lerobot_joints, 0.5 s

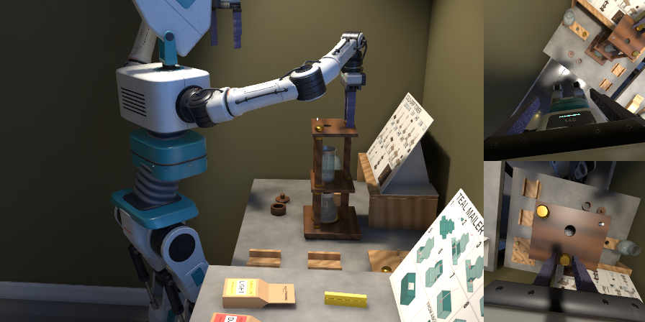R joints 116 54 -100 75 102 -104 62, 507 -392 1108, 0 0 -100, 65 76 0, 39. L joints 156 5 -104 67 -26 110 -115, 303 4 1350, 0 0 -100, 0 -100 0, 128. Torso joints 381. Base. Camera -721 -1444 1555, 56 75 -34, 80 -61 -3
{"right_j1.pos": 115.6, "right_j2.pos": 54.0, "right_j3.pos": -99.8, "right_j4.pos": 75.3, "right_j5.pos": 101.8, "right_j6.pos": -104.3, "right_j7.pos": 61.9, "right_grip.pos": 30, "left_j1.pos": 156.1, "left_j2.pos": 5.3, "left_j3.pos": -103.6, "left_j4.pos": 66.6, "left_j5.pos": -26.2, "left_j6.pos": 110.4, "left_j7.pos": -114.6, "left_grip.pos": 100, "t1.pos": 380.8, "forward.pos": 0.0, "left.pos": 0.0, "turn_left.pos": 0.0}

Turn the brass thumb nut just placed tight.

{"right_j1.pos": 113.1, "right_j2.pos": 54.2, "right_j3.pos": -95.6, "right_j4.pos": 75.5, "right_j5.pos": 99.9, "right_j6.pos": -105.9, "right_j7.pos": -2.2, "right_grip.pos": 30, "left_j1.pos": 156.1, "left_j2.pos": 5.1, "left_j3.pos": -103.6, "left_j4.pos": 66.4, "left_j5.pos": -26.2, "left_j6.pos": 110.5, "left_j7.pos": -114.6, "left_grip.pos": 100, "t1.pos": 380.5, "forward.pos": -0.2, "left.pos": -0.1, "turn_left.pos": 0.0}
